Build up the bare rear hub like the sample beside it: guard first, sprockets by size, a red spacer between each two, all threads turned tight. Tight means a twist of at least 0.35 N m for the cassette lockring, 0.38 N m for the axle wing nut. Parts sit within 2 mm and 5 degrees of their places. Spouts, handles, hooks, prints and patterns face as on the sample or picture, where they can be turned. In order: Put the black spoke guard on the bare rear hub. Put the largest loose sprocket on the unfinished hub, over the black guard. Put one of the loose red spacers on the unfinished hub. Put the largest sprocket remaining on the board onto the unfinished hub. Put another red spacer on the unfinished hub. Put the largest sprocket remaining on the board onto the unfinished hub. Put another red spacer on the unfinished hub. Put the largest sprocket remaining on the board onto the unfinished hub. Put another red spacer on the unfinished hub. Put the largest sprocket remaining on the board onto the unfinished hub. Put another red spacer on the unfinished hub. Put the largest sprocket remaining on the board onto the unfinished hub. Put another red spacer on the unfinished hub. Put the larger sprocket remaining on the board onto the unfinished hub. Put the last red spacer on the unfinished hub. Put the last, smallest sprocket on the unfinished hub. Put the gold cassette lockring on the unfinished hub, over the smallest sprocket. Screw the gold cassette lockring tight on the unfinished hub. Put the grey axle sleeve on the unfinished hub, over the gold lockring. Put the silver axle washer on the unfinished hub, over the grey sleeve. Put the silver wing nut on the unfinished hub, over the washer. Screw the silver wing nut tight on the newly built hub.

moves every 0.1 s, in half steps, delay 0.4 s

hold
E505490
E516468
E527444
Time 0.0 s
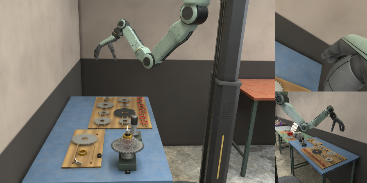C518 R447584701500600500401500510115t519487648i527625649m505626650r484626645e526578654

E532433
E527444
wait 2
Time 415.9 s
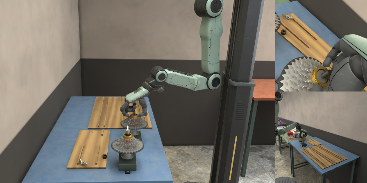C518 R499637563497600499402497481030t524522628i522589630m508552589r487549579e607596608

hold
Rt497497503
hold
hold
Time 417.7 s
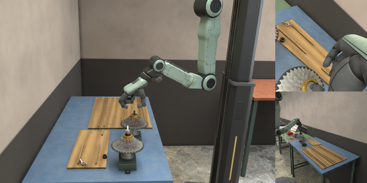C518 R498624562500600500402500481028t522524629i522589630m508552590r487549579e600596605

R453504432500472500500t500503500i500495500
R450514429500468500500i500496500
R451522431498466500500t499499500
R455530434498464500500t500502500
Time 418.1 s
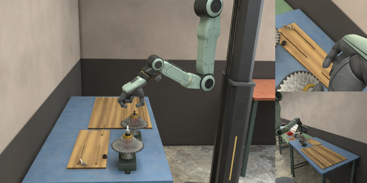C518 R495622558500600500403500476023t522527629i523585630m508552590r487549579e596597603

R458534440498464500500i500500501
R460538444498464500500t501504499i501496499m500500499r500500499
R460542446498464502500t500501500i500499500m499500500r500500501
R462550446498464502500t500502499i500498499m499500500r500499500
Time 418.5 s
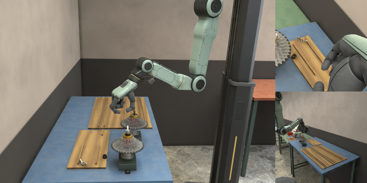C518 R485624543500600501412501453016t522530629i523579630m508552590r487549579e581596596

R465556449498466500500t499500500i500502500m500500501r500500501
R469562455498468500500
R472568461498468502500t500500501i500501501
R479574470498472502500
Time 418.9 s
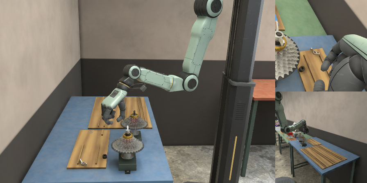C518 R476633530500600501428501431011t523534628i524577630m508552589r487549579e569593590

R484576478498476500500
R491570487498484500500
R495556494
R498538500
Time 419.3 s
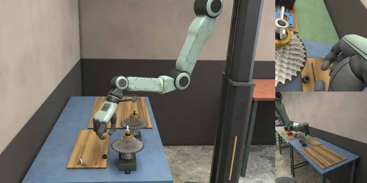C518 R468648518500600501451501413012t522534629i524578630m508552590r487549580e554588583

R500514502498500502500
hold
hold
hold
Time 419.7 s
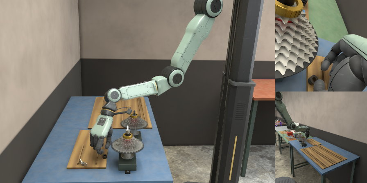C518 R466661515501600501459501409012t522534629i524578631m508552590r487549580e549585581

hold
hold
hold
R502500498
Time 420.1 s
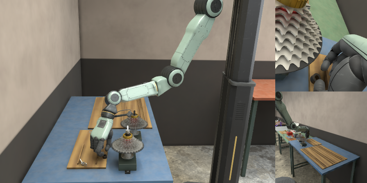C518 R466663515500600500459500409012t522534629i524578631m508552590r487549580e549585581

hold
R500500500
hold
R500502500
R500512500
R500522500
R500524500
R500520500
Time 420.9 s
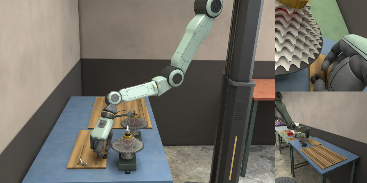C518 R466663515500600500459500409012t522534629i524578631m508552590r487549580e549585581

R500512502
hold
hold
hold
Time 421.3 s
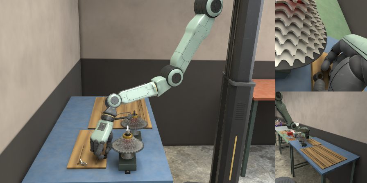C518 R466667515500600500459500409012t522534629i524578631m508552590r487549580e548584580

Rt500502500i500497500
Rt500505500i500495500
Ri500495500
Ri501495500
Rt500498499i500499499
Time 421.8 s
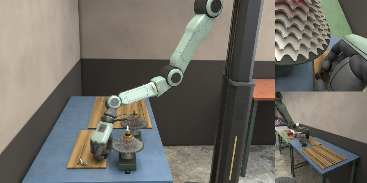C518 R466669515500600500459500409011t522535629i524578631m508552590r487549580e547584580

Rt500500498i500497498m500500498r500500499
Rt501503497i501496497m500499496r500500496
Rt501505498i501495498
R500498500m500500496r500500496
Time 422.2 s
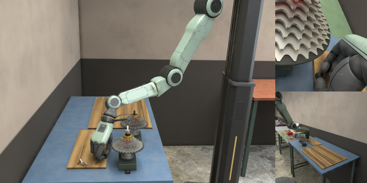C518 R466669515500600500459500409006t522538629i524573631m508552590r487549580e547584580

R500496500t500505499i500495499m500500496r500500497
R500492500m500500496r500500497
R500484500i501495498m500500496r500500497
R500480500t501506498i501494497m500500496r500501497
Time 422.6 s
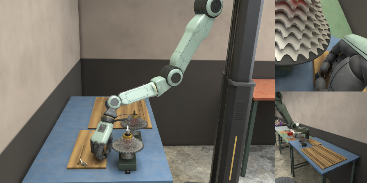C518 R466669515500600500459500409005t523538628i524572630m508552586r487549576e547584580

R502488500
Ri501494498m500500497r500501497
hold
Rm500501498r500501497
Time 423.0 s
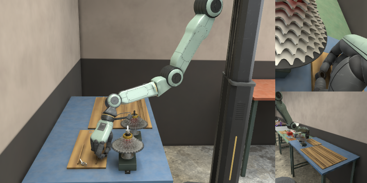C518 R466666515500600500459500409005t522538628i524572631m508552581r487549573e548584580

R498494500
R500476500
R502454502500502500500i501494497m500502499r500501499
R503434506500504500500
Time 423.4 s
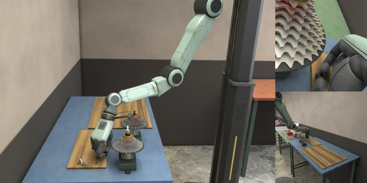C518 R466665515500600500459500409004t522538628i524571631m508552578r487550569e548584581

R505418508500506500500
R509408513500508500500
R514404521498510500500
R521408532498512498500
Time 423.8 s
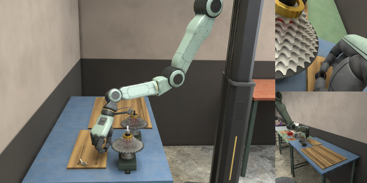C518 R466656516499600500458499409006t522538628i524571631m508554576r487551567e551586582

R528412541500512498500
R535420551500512500500
R542432560498512500500
R547446570500512498500
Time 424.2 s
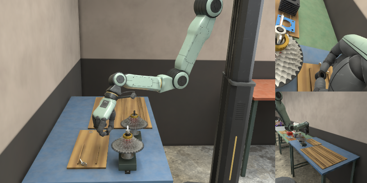C518 R469635520499600498451498413006t522538628i524571631m508555576r487552567e558590586

R552456575500512498500
R554468579500512498500
R557482583500510498500
R557496583500510500500
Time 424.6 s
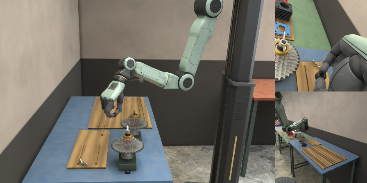C518 R477621531497600497444496417006t522538628i524571631m508555576r487552567e565592590

R557510581500510500500
R547530570500508498500
R536546553500506498500
R521550530
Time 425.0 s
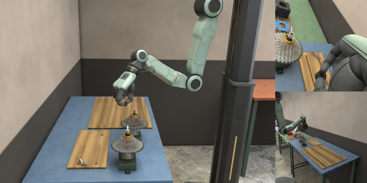C518 R489614549497600496437495423006t522538628i524571631m508555576r487552567e578596598

R507542513
R502524504
hold
hold
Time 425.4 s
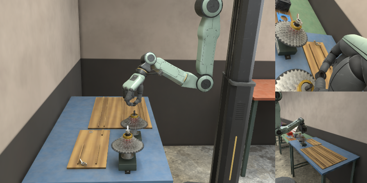C518 R499621563497600495432494426006t522538628i524571631m508555576r487552567e595597602

hold
R500502500502500500500
R498506500
R498510500
R500514500
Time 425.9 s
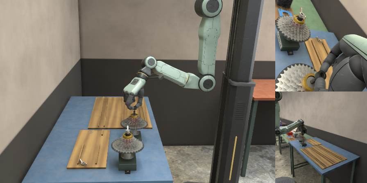C518 R499626563497600496433495426006t522538628i524571631m508555576r487552567e599597603

R502514500
R502514500
R500516500
R500516500
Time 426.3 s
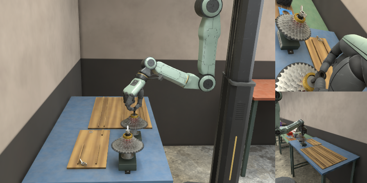C518 R499627563497600497433496426006t522538628i524571631m508555576r487552567e599597603

R500514500
R500512500
R500508500
hold
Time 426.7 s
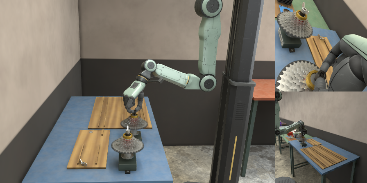C518 R499631563497600497433496426006t522538628i524571631m508555576r487552567e600597603

hold
hold
Rt501503499i501497498
Rt500499500i500499500
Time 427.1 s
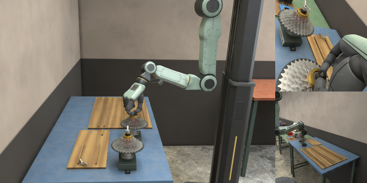C518 R499633563497600497433496426006t522538628i524571631m508555576r487552567e601596603

Ri500501500
Rt500499500
Rt500499500i500501500
Ri500501500
Rt500495501i499504500
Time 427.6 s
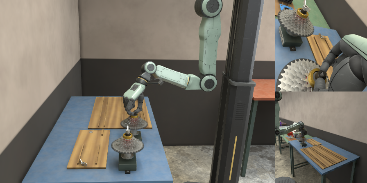C518 R499633563497600497433496426007t523537629i524572631m508555576r487552567e601596603

Rt500496500
Rt500498500i499504500m500499503r500499503
Rt500501499i500502499m500499507r500497507
R500494500t500502500m500500507r500497508
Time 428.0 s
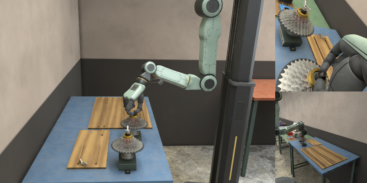C518 R499633563497600497433496426010t522535629i524574631m508555576r487552567e601596603

R500482500m500500507r500498508
R500468500m500499506r500500505
R498456500502500498500m500499505r500500504
R492456503504500496500m500499504
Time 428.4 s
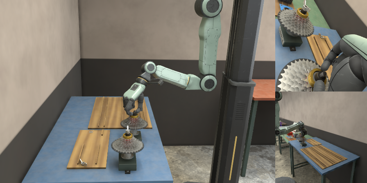C518 R499633563497600497433496426013t522533628i523578631m508553581r487549572e601596603

R482462504506500495500
R480472504
R490488501502500498500
hold
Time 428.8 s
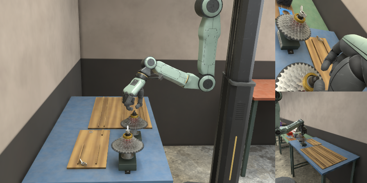C518 R499625564498600498432497426012t522534629i523578630m508553588r487548579e598597602

hold
hold
R479496506500502500500
R453496515500506500500
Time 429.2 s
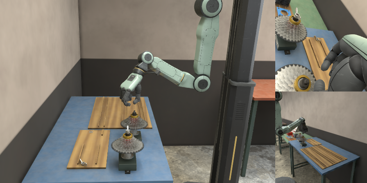C518 R496621564500600500432500426012t522534629i523578630m508552590r487548580e591597602

R430506521500510500500
R416520525500514500500
R410532527500516500500
R408540527500518502500
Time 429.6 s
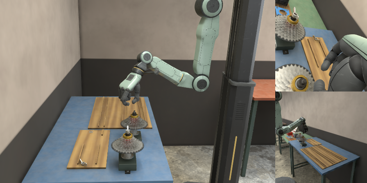C518 R493620565500600500431500427012t522534629i523578630m508552590r487548580e590597601

R410548525500520502500
R414556525502522502500
R416562525502522504500
R420568524500520504500
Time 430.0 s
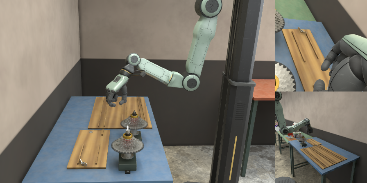C518 R474625571501600500424500435012t522534629i523578630m508552590r487548580e577596600

R428572521500520502500
R434578521500518502500
R444580518500516504500
R457576512500512504500
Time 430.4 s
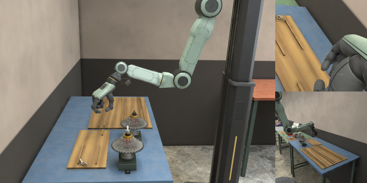C518 R455638576501600500415501448012t522534629i523578630m508552590r487548580e564593600

R475564507500506504500
R488548503
R498526502500502502500
hold
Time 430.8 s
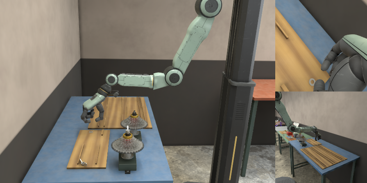C518 R441656581501600500409501459012t522534629i523578630m508552590r487548580e553589600

R502502500
hold
R500502500
R500512500
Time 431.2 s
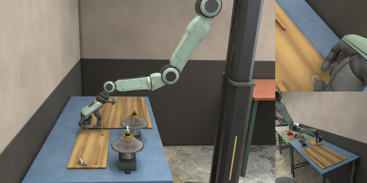C518 R439664581500600500408500461012t522534629i523578630m508552590r487548580e548587600

R500522500
R500524500
R500520500
R500512500
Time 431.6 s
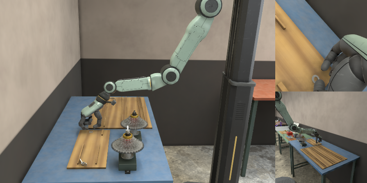C518 R439665581500600500408500461012t522534629i523578630m508552590r487548580e548587600

hold
hold
Ri500500501
hold
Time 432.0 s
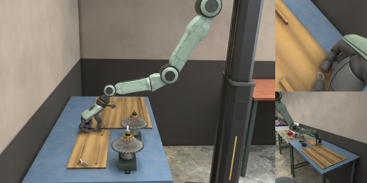C518 R439670581500600500408500461012t522534629i523578630m508552590r487548580e547586600

Rt500503500i500497501
Rt500505500i500496501
Ri500495500
R502504500i501495500
Ri501495500
Rt500501500i501495500
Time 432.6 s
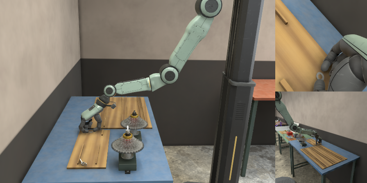C518 R439669581500600500408500461010t522536629i524577630m508552590r487548580e547586600

Rt499502500i500495500
Rt500499499i500499499m500500499
Rt500501498i500498498m500500497r500500497
Rt501501498m500500496r500500496
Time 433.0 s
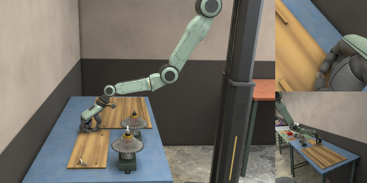C518 R439669581500600500408500461004t522539629i524572631m508552590r487548580e546586600

R502500500t501504499i501497500m500500496
R500498500m500500496r500500496
R500490500m500500496
R500482500i500496499m500500496r500501497
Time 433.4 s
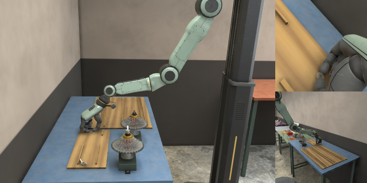C518 R439670581500600500408500461004t522538628i524571630m508552587r487548577e547586600

R500482500m500501497r500501498
R500490500t500502499i500497498m500501499r500501499
hold
Rm500500501
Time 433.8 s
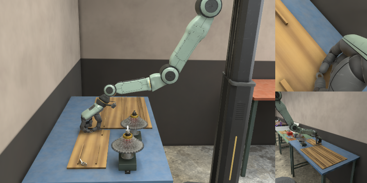C518 R439668581500600500408500461004t523539629i525571631m508552582r487548573e547586600

Rr500500501
R502488500
R506470497
R516452494
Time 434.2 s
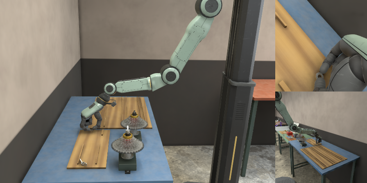C518 R439666581500600500408500461004t522538629i524571631m508553581r487549572e548587600

R529436493
R541428488500500502500
R553428485
R562430482
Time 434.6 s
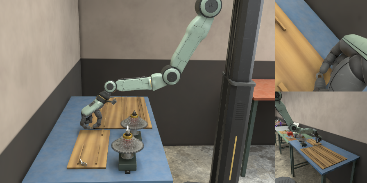C518 R440662581500600500408500461004t522538629i524571631m508553581r487549573e549587600

R568432479t500503499
R572438479t500504499i500497499r500500499
R576442478498498500500m500500499
R580448476r500501499
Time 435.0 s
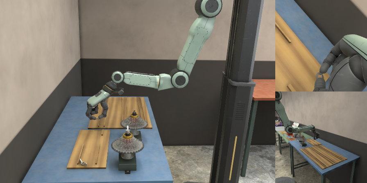C518 R452644578498600500408498461004t522538629i524571631m508553581r487549573e564593600

R584452475500500500500i501496498r500501499
R588458475
R592466473
R590478473
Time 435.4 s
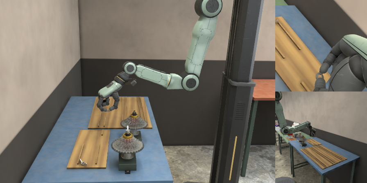C518 R469631573497600499408497461004t522539629i524571631m508553581r487550572e579596600

R582492476498500500500
R568506481
R545520487
R523524492500498498500
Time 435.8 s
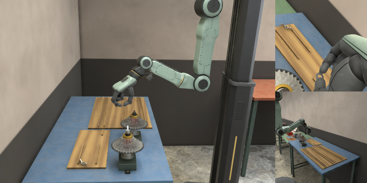C518 R486623568496600500408496461004t522539629i524571631m508553580r487550571e591597601

R508514495t501503498i500497498
Ri500497499m500500501
Rr500499501
hold
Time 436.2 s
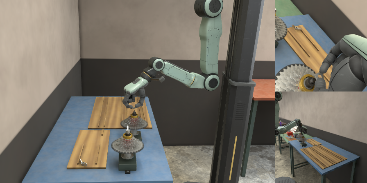C518 R499626564496600499408496461004t522539629i524571631m508553580r487550571e605596606

R500502502500500498500m500500501
R500504500501500494500
R500508500501500494500
R500512500502500496500
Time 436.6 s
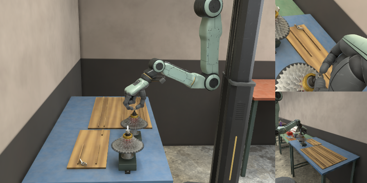C518 R499626564496600499408496461004t522539629i524571631m508553581r487550572e605596606

R500514500
R500514500
R500510500
R500504500
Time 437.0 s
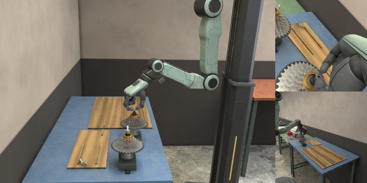C518 R499628564500600500408500461004t522539629i524571631m508553582r487549572e604596605

hold
hold
Rt500502499r500500501
Rt500501500i500499500r500500501
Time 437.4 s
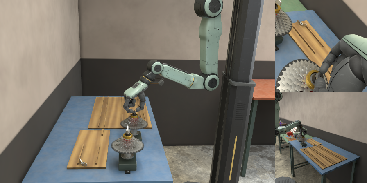C518 R500630564500600500408500461004t522539629i524571631m508553582r487549572e604596605

Rt500499500i500501500r500500499
Rr500500499
Rt500498500i500502500
Rt500496500i499505500m500500503r500499503
Rt500495500i499507499m500499505r500499505
Rt500497500i499505499m500500506r500499506
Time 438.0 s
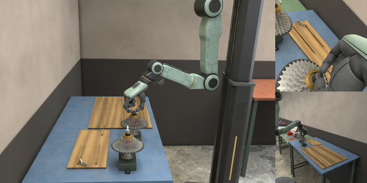C518 R500630564500600500408500461005t522538629i524571631m508553582r487549572e604596605

Rt500499500
Rt500501500m500500503r500500503
R500498500
R500484500
